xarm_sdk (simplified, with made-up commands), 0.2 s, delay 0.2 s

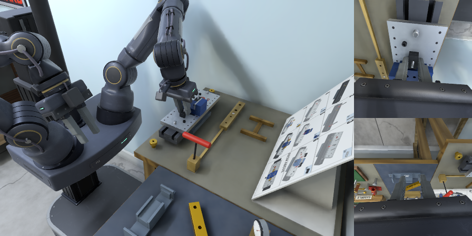R 315 -172 160, 49 5 -87, -11 99 0, 30. L 403 143 82, 9 28 -96, -100 3 -9, 19. Base. Camera 729 -433 547, -42 68 -60, 84 54 2
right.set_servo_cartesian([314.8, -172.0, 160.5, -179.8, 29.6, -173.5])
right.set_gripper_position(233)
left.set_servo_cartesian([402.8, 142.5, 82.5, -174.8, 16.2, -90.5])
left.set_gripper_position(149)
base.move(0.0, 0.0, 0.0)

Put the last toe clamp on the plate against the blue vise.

right.set_servo_cartesian([315.1, -172.0, 160.3, -179.8, 29.6, -173.5])
left.set_servo_cartesian([402.4, 142.2, 81.9, -174.8, 16.2, -90.5])
left.set_gripper_position(234)
base.move(-0.2, 0.0, 0.0)
